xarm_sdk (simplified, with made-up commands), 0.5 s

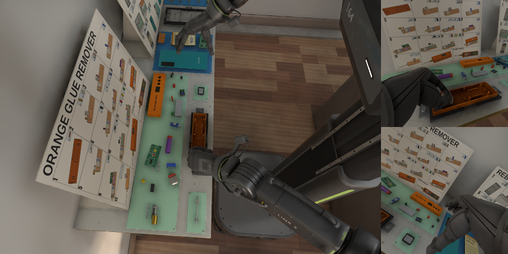R 375 -227 144, 0 21 -98, 100 0 0, 81, tips 13 -10 103, 18 89 104, 3 90 105, -11 90 102, -24 88 86. L 347 41 39, 5 -62 -78, -100 -8 0, 0, tips 14 -32 103, 14 -42 102, 5 -37 53, -9 -36 47, -18 -35 43. Base. Camera 369 298 687, 1 -45 -89, -100 -6 2
right.set_servo_cartesian([375.3, -227.0, 144.3, 179.9, -12.1, 89.7])
right.set_gripper_position(850)
right.move_thumb(12.6, -10.5, 103.3)
right.move_index(17.7, 89.1, 104.2)
right.move_middle(3.3, 89.7, 105.2)
right.move_ring(-10.5, 90.0, 102.1)
right.move_little(-23.7, 87.9, 85.7)
left.set_servo_cartesian([347.1, 41.2, 38.5, -179.8, -38.5, -85.6])
left.set_gripper_position(0)
left.move_thumb(13.8, -31.6, 103.3)
left.move_index(14.5, -42.4, 102.4)
left.move_middle(5.4, -37.4, 52.7)
left.move_ring(-8.8, -36.2, 47.2)
left.move_little(-18.5, -34.8, 42.7)
base.move(0.0, 0.0, 0.0)

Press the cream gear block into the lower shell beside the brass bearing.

right.set_servo_cartesian([375.4, -227.0, 144.2, 179.9, -12.1, 89.8])
right.move_thumb(12.5, -10.3, 103.3)
right.move_index(17.8, 89.0, 104.3)
right.move_middle(3.3, 89.6, 105.3)
right.move_ring(-10.6, 89.9, 102.2)
right.move_little(-23.7, 87.8, 85.8)
left.set_servo_cartesian([348.1, 40.5, 32.1, -179.7, -38.5, -85.6])
left.move_thumb(13.2, -38.0, 101.2)
left.move_index(14.5, -41.9, 102.2)
left.move_middle(5.3, -37.4, 52.5)
left.move_ring(-8.9, -36.3, 47.1)
left.move_little(-18.2, -34.8, 42.6)
